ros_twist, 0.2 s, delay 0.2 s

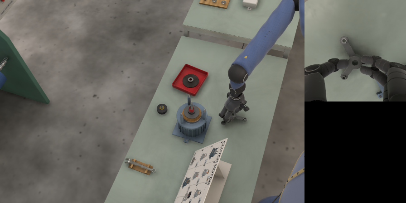R 549 -240 35, 0 0 -100, 33 95 0, 29, tips 0 -28 159, 15 23 160, -15 24 161. Base. Camera 239 701 1700, 37 -40 -84, -83 -54 -11

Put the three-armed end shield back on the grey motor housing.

twist: {linear: {x: 0.014, y: 0.010, z: 0.085}, angular: {x: 0.00, y: 0.00, z: 0.00}}
gripper: {position: 0.014}
thumb: {thumb_x: 0.000, thumb_y: 0.000, thumb_z: 0.000}
index: {index_x: 0.000, index_y: 0.000, index_z: 0.000}
middle: {middle_x: 0.000, middle_y: 0.000, middle_z: 0.000}
cmd_vel: {linear: {x: 0.000, y: 0.000}, angular: {z: 0.00}}
